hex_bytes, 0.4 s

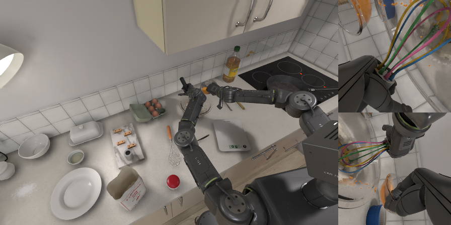R 239 711 787, 16 76 63, -81 -27 53, 0, tips 15 31 105, 17 43 106, 4 40 103, -10 41 102, -22 46 92. L 62 728 818, -76 46 46, -55 -8 -83, 9, tips 13 -2 105, 16 -25 71, 5 -23 66, -7 -20 63, -15 -29 83. Base. Camera 836, -3 75 66, 100 4 0

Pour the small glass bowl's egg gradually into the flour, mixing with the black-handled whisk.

8048037FA800800800FFF80080080080080080080080080080080080080080080091191F7327B39108EBE418008008008008008008008008008008008008028067F1800800800
